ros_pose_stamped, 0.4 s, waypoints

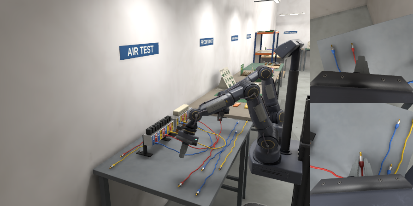R 434 -125 101, 19 -38 -90, -90 -44 0, 13. L 430 595 134, 16 40 -90, 93 -37 0, 0. Base. Camera -42 1629 746, 50 -82 -27, -86 -51 -4
right_pose: {position: {x: 0.4342, y: -0.1246, z: 0.1008}, orientation: {x: 0.828, y: -0.517, z: 0.186, w: 0.116}}
right_gripper: {position: 0.0132}
left_pose: {position: {x: 0.4300, y: 0.5954, z: 0.1341}, orientation: {x: -0.809, y: -0.546, z: -0.180, w: 0.123}}
left_gripper: {position: 0.0000}
base: {forward: 0.0000, left: 0.0000, turn_left: 0.000}

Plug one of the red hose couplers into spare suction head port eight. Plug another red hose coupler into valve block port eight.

right_pose: {position: {x: 0.4336, y: -0.1251, z: 0.1006}, orientation: {x: 0.827, y: -0.518, z: 0.186, w: 0.115}}
right_gripper: {position: 0.0000}
left_pose: {position: {x: 0.4237, y: 0.6110, z: 0.1118}, orientation: {x: -0.788, y: -0.576, z: -0.174, w: 0.130}}
left_gripper: {position: 0.0240}
base: {forward: -0.0001, left: 0.0000, turn_left: 0.000}
